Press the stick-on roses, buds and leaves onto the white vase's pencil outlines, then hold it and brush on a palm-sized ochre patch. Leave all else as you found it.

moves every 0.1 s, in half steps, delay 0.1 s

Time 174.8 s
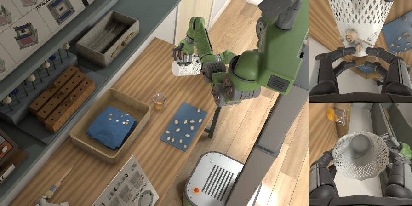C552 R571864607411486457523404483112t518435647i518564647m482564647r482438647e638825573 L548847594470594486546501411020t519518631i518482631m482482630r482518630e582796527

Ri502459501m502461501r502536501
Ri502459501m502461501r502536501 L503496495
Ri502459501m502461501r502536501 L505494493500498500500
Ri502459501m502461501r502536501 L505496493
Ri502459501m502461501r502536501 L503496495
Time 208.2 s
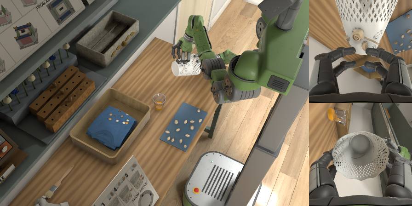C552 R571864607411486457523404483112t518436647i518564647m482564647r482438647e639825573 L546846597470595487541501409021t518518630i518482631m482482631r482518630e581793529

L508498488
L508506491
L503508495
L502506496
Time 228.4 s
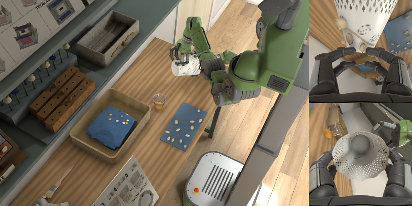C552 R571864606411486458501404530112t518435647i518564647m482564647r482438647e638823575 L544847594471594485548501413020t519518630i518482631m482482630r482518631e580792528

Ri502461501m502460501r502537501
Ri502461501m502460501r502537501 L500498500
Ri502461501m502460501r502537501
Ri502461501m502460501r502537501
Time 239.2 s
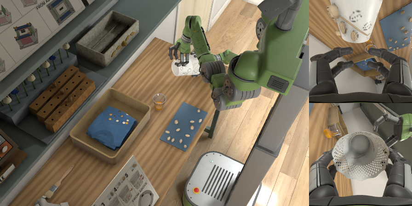C552 R571864607411486458501405530112t518435647i518564647m482564647r482438647e638824574 L541843584472595484548499412033t518524631i518475631m482476630r482524631e579795520

Ri502461501m502460501r502537501 L475562387496498498500e503564416
Ri502461501m502460501r502537501e498498504 L484572391e509566414
Ri502461501m502460501r502537501 L492576394
Ri502461501m502460501r502537501 L499576396
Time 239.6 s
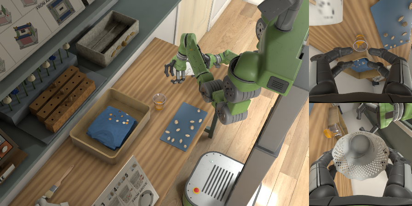C552 R571864606411486458501404530112t518435647i518564647m482564647r482438647e638823574 L537857562473595482549497413033t518524631i518475631m482476630r482524631e581809501

Ri502461501m502460501r502537501 L503576395
Ri502461501m502460501r502537501 L507576394
Ri502461501m502460501r502537501 L513574392501498502500
Ri502461501m502460501r502537501 L518572391
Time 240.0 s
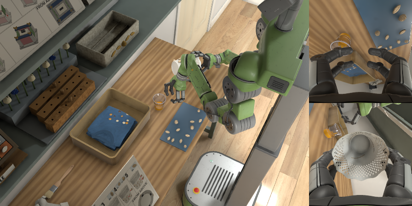C552 R571864607411486458501405530112t518435647i518564647m482564647r482438647e638823575 L538871544473595482549497413033t518524631i518475631m482476630r482524631e585816487

Ri502461501m502460501r502537501 L519572389
Ri502461501m502460501r502537501 L519570395501500504500
Ri502461501m502460501r502537501 L518570401
Ri502461501m502460501r502537501 L516562423
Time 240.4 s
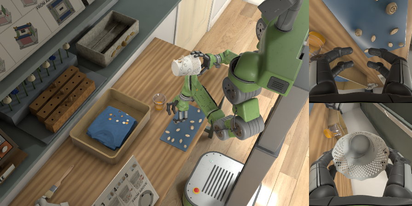C552 R571864606411486458501404530112t518435647i518564647m482564647r482438647e638823575 L542887520471594483549500413033t518524631i518475631m482476630r482524631e596823462

Ri502461501m502460501r502537501 L509548455
Ri502461501m502460501r502537501 L504530481501500502500
Ri502461501m502460501r502537501 L501516492
Ri502461501m502460501r502537501
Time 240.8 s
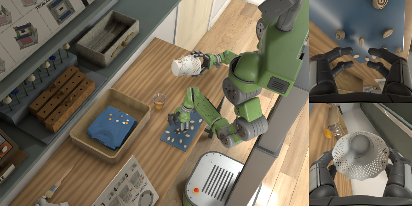C552 R571864606411486458501404530112t518435647i518564647m482564647r482438647e638823575 L543895513470594483549500413033t518524631i518475631m482476630r482524631e599824458

Ri502461501m502460501r502537501
Ri502461501m502460501r502537501
Ri502461501m502460501r502537501
Ri502461501m502460501r502537501
Ri502461501m502460501r502537501 L502506499t500495500i500505500m500505500r500495500
Ri502461501m502460501r502537501 L502516499
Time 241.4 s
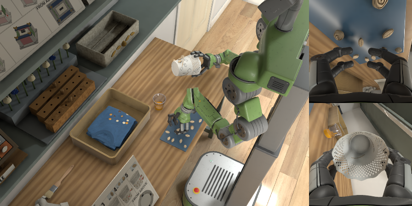C552 R571864606411486458501404530112t518435647i518564647m482564647r482438647e638823575 L543895514470594483549500413033t518524631i518475631m482476630r482524631e599824458

Ri502461501m502460501r502537501 L500522497t500495500i500505500m500505500r500495500
Ri502461501m502460501r502537501 L500522497i500505500m500505500r500495500
Ri502461501m502460501r502537501 L502516499i500505500m500505500r500495500
Ri502461501m502460501r502537501 L502508499t501498500i500505500m500505500r500495500
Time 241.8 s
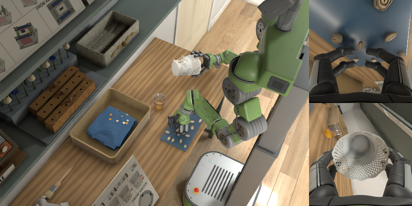C552 R571864606411486458501404530112t518435647i518564647m482564647r482438647e638823575 L543899514470594483549500413021t518518631i518482631m482483630r482518631e599825458

Ri502461501m502460501r502537501 Lt500497500i500505500m500505500r500495500
Ri502461501m502460501r502537501 L502502496t500496500i500505500m500505500r500495500
Ri502461501m502460501r502537501 Lt500496500i500505500m500505500r500495500
Ri502461501m502460501r502537501 Lt500496500i500505500m500505500r500495500
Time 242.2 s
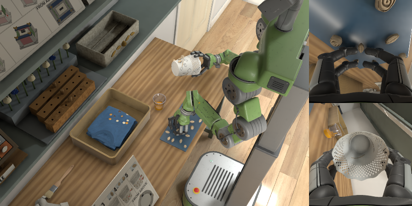C552 R571864606411486458501404530112t518435647i518564647m482564647r482438647e638823575 L543900513470594483549500413011t518515631i518488631m482488631r482512631e599825458

Ri502461501m502460501r502537501 Lt500501500i500501500m500505500r500495500
Ri502461501m502460501r502537501 Lm500505500r500495500
Ri502461501m502460501r502537501 L502500499t500498499i500504498m500502499r500498499
Ri502461501m502460501r502537501 Lt500495498i500507496m500504497r500496497
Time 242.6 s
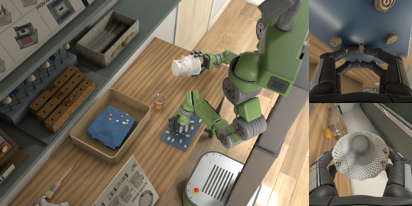C552 R571864606411486458501404530112t518435647i518564647m482564647r482438647e638823575 L543900514470594483549500413009t518514631i518489631m482493631r482507631e599825458

Ri502461501m502460501r502537501
Ri502461501m502460501r502537501 Lt500495497i500507496m500504497r500496497
Ri502461501m502460501r502537501 Lt500495498m500504498
Ri502461501m502460501r502537501 L500498497
Ri502461501m502460501r502537501 L500496497
Ri502461501m502460501r502537501 Li500508496
Ri502461501m502460501r502537501 L502492499t500495497r500495498
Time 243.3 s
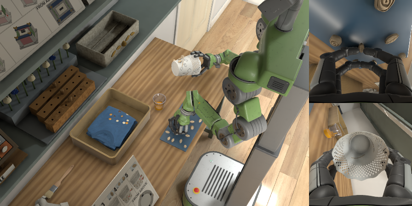C552 R571864606411486458501405530112t518435647i518564647m482564647r482438647e638823575 L543900513470594483549500413008t518513631i518489631m482494630r482506630e599825458

Ri502461501m502459501r502537501 L502488499r500496498
Ri502461501m502459501r502537501 L502470509500504500500
Ri502461501m502460501r502537501 L504446526501512502500
Ri502461501m502460501r502537501 L506430550504520502500
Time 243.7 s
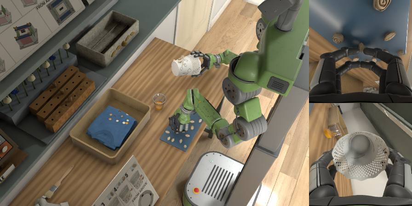C552 R571864606411486458501404530112t518435647i518564647m482564647r482438647e638823575 L543894516469594485546501411008t518513631i518490631m482494630r482506630e598824458

Ri502461501m502460501r502537501 L510424573504528502500
Ri502461501m502459501r502537501 L510424589506534500500
Ri502461501m502459501r502537501 L509424594504538502500
Ri502461501m502460501r502537501 L508422596504538502500t500494497i500510496m500506497r500494497
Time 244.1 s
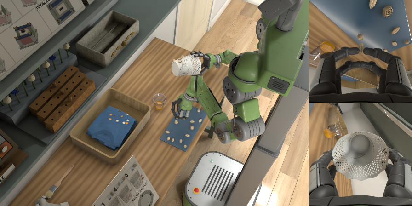C552 R571864606411486458501404530112t518435647i518564647m482564647r482438647e638823575 L545879533466594495525504403008t518513631i518490631m482494630r482506630e595822464

Ri502461501m502460501r502537501 L508422593504538502500t500495497i500508496m500505498r500495498
Ri502461501m502460501r502537501 L508420590504538502500
Ri502461501m502459501r502537501 L509420592504538502500m500504498r500496498
Ri502461501m502459501r502537501 L509420592501538502500
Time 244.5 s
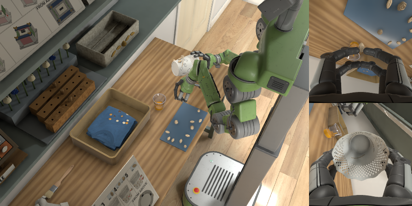C552 R571864606411486458501404530112t518435647i518564647m482564647r482438647e638823575 L546863553465593507498506400008t518513631i518490632m482494630r482506630e591819476

Ri502461501m502460501r502537501 L511422593501540502500
Ri502461501m502460501r502537501 L512426595501540502500
Ri502461501m502460501r502537501 L515430598500538503500
Ri502461501m502459501r502537501 L516436602500538503500
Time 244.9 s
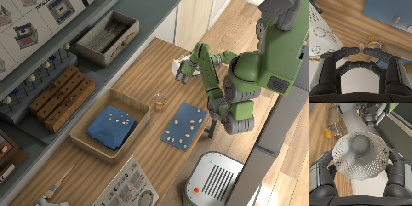C552 R571864606411486458501405530112t518435647i518564647m482564647r482438647e638823575 L549848573466593516471506404008t518513631i518490632m482494630r482506630e588813492

Ri502461501m502459501r502537501 L520444607498540501500
Ri502461501m502460501r502537501 L520462607497540500500i500509495m500505497r500495497
Ri502461501m502460501r502537501 L521482605497538500500t500493496i500510494m500506496r500494496
Ri502461501m502460501r502537501 L517504582500530500500t500493495i500511493m500507495r500493495
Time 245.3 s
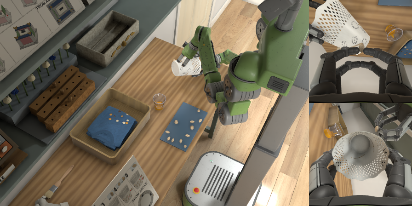C552 R571864607411486458501405530112t518435647i518564647m482564647r482438647e638823574 L553840596471593522446503416008t518513631i518490632m482494630r482506630e585805510

Ri502461501m502459501r502537501 L512518548501518502500t500492495i500512493m500508495r500492495
Ri502461501m502459501r502537501 L507520518501510502500t501491494i500513492m500509494r500490494
Ri502461501m502460501r502537501 L503512503i500514492m500510494
Ri502461501m502460501r502537501 L502504499t500493496i500511494m500507496r500493496
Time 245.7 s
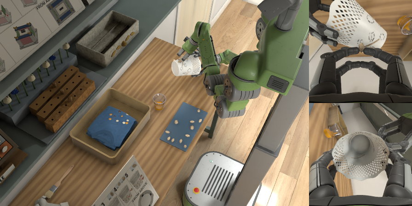C552 R571864607411486458501405530112t518435647i518564647m482564647r482438647e638823574 L554843603473593524438502421008t518513631i518490632m482494629r482506630e585804514

Ri502461501m502460501r502537501 Lt500495497i500507496m500504498r500496498
Ri502461501m502459501r502537501
Ri502461501m502459501r502537501 L500500497
Ri502461501m502459501r502537501
